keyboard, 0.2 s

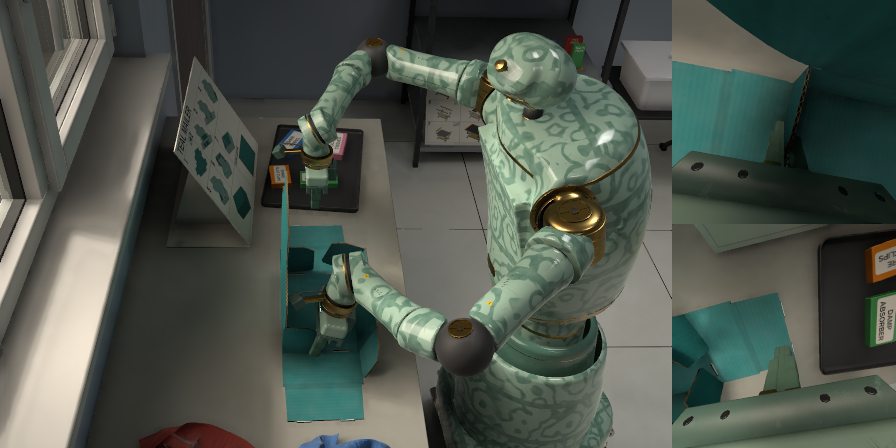R -6 1137 1473, 0 100 6, -4 -6 100, 0. L 3 1204 1087, -29 96 -2, -6 0 100, 3. Base. Camera 1941, 2 63 78, 100 -4 0

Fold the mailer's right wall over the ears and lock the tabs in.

R> a1 f27 w26
